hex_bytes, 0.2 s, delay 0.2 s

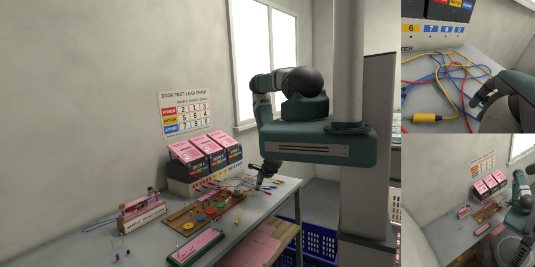R 243 505 1062, -34 93 16, 34 -4 94, 30, tips 16 17 112, 15 81 116, 6 44 74. Camera 527, -2 18 98, 99 10 0

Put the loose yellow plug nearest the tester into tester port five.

9058477A686E8027D7826800800800800800800800800800
